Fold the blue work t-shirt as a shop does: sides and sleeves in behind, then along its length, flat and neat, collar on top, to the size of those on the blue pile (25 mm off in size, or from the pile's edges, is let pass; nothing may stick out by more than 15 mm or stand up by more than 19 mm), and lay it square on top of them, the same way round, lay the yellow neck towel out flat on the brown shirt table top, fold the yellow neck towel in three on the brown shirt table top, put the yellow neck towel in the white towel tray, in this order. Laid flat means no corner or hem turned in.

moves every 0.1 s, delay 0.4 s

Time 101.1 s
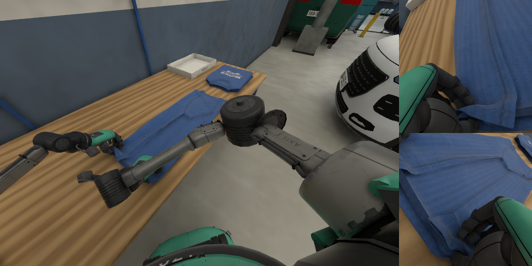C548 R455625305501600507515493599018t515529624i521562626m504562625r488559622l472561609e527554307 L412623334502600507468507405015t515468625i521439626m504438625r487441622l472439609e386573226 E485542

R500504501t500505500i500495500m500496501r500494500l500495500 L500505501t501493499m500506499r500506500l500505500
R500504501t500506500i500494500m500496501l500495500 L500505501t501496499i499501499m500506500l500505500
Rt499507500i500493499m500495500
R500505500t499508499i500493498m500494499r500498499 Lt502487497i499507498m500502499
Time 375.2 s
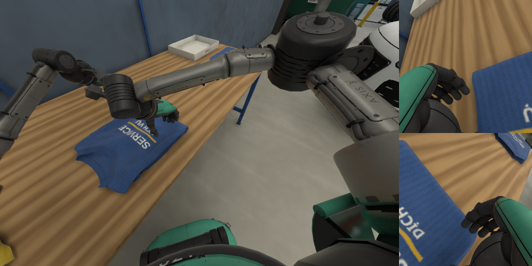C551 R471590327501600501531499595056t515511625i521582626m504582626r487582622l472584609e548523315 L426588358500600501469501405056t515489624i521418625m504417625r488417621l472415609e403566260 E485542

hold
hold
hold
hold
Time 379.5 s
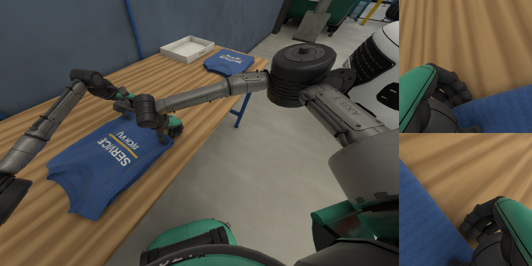C551 R473609328495599487531514594037t515520624i521575626m504569625r488570622l472569609e549534313 L428608359495599486469485406034t514478625i521428625m504430625r488430622l472427609e408568262 E485542

R499505495494500501500t500505500i500495500m500494500r500495500l500495500 L499503497495500502500t500495500i500504500m500505500r500505500l500506500
R499505495494500501500t501506500i500495500m500494500r500495500l500495500 L499503497495500502500t500495500i500504501m500505500r500505500l501506500
R499504495494499501500t501506500i500495500m500494500r500495500l500495500 L499503497495501502500t500495500m500505500r500505500l501506500
R499504495494499501500t500506499i500496500m500494499r500494500l500495500 L498503496495500501500t500494500i500504500m500506500r500505500l500506500
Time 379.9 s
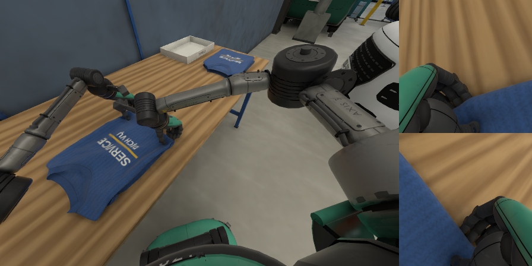C552 R472609327493598482531519593026t515525625i521569625m504563626r488564622l472563609e550534313 L428608357494598481470481407023t515473625i521433625m504436625r488436622l472433609e408567263 E485542

R499504496495500501500t500506499i500496500m500493499r500494500l500495500 L498503496495500501500t500494500i500506500m500506500r500505500l500505500
R499503496496500501500t500506499i500496500m500493499r500494500l500495500 L498503496496500501500t501493500i500506500m500506500r500505500l500506500
R499503496496500501500i500496500m500494499r500494500l500495500 L499502497497500501500t501491499i500505500m500507499r500506500l500506500
R499503496t500501500i500496500m501493499r500494500 L499502498t501496499i500507500m500508499r500506500l500506500
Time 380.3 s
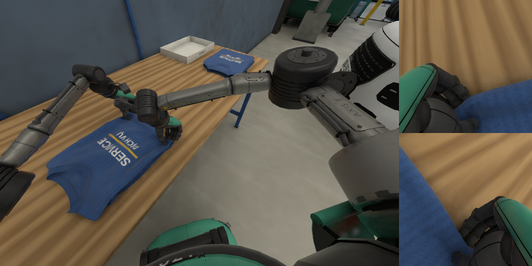C552 R472609325492597476530526592014t515531625i521563625m504557626r488558622l472557609e552535313 L428608356491597475470474408014t515469625i521437626m504442626r488442622l473441609e410565265 E485542

Ri500495500 Li500508499m500508498r500506499
Ri500495500l501499500 Li500509499m501503498
R500502499i500494500 Li500509498
Ri500494500 Lt501490498i500505499m501503499r500501500
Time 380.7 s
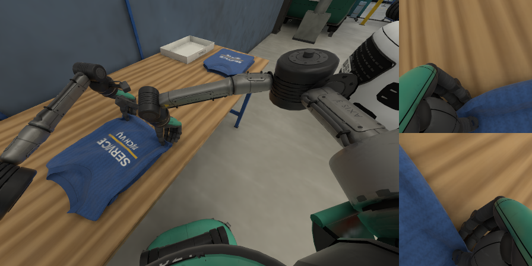C552 R472609324490595471530531590009t515532625i521559625m503552626r487551622l472551609e552535313 L427608355491595471470469410008t514467626i521441626m503446627r488448622l472448610e410564266 E485542

Ri500493499 Lt502474492i499511495m501508497
Rt499506499m500498499 Lt504459482i498518491m501513494
Rt501524493i499488495m500493496 Lt507450473i497525487m501515492
Rt503539484i498481491m501489494
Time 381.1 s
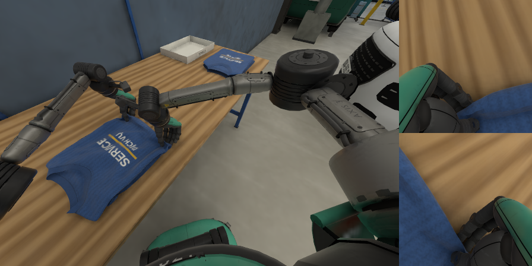C552 R472609324490595471530531590008t516529625i521555626m504550627r487548622l473549609e552536313 L427608355490595471470469410008t515471626i522447626m504448626r488452622l472451610e410565266 E485542

Rt505547475i498475487m501485492 Lt507453474
hold
hold
Rt505544476
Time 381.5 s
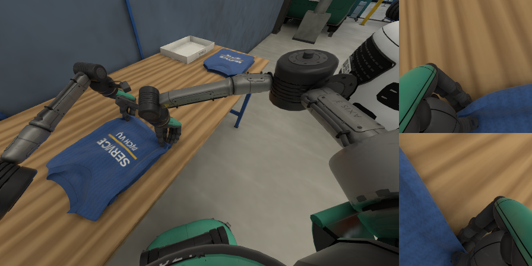C552 R472609324490595470530531590004t516531625i521552626m504549626r487548622l473549609e552536313 L427608355490595471470469410004t514467625i521447626m505449627r487452622l472451610e410565266 E485542

hold
Rt505544476i498474487
hold
hold
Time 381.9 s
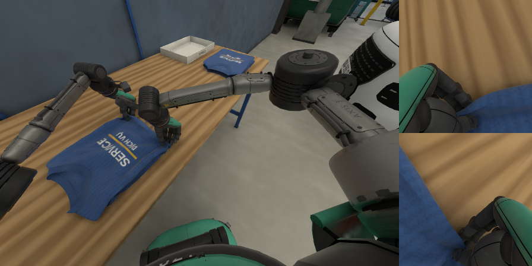C552 R471609324490595470530531590003t516534625i522552626m505551627r487548622l473549609e552536313 L427608355490595471470469410003t514467625i521448626m504449627r487452622l472451610e410565266 E485542

Rt505545476
hold
hold
Ri497473486
Rt505545475m500484490
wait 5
R502500502 L501500502
R504497505501500499500 L503497505501500500500
R507493508 L505494508
R508490509502500499500 L507490510502500500500
R509487510 L509487511
R511485512502500500500 L511485512502500499500
R512485512502500499500 L511485512502500499500
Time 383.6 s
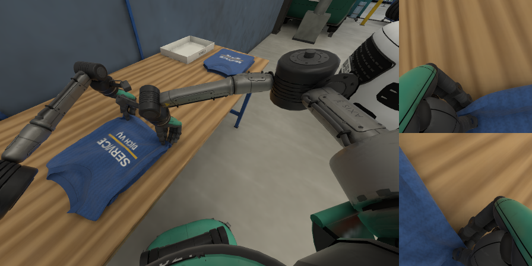C552 R473608325491595471530530590003t516534625i522552626m504551627r487548622l473549609e554535313 L428607356490595471470470409003t514466625i521448626m504449627r487452622l472451610e412564267 E485542

R511486512502500499500 L512485513503500499500
R511486513502500499500 L511486513
R511487513502500499500 L511487513502500500500
R511489512502500499500 L511488512503500500500
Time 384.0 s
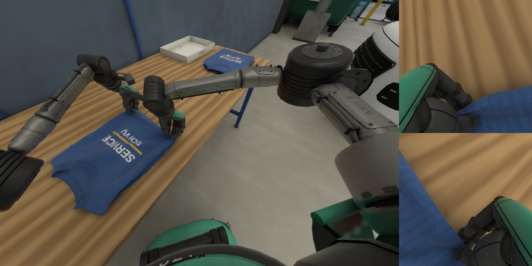C552 R477603330491596474530528591003t516534625i522552626m504551627r487548622l473549609e558531313 L432602361491596473470472409003t514466625i521448626m504449627r487452622l472451610e415560271 E485542

R510490511502500500500 L510490511
R508493509502500500500 L508492509502500499500
R506495506 L505495506
R503497503 L503498503
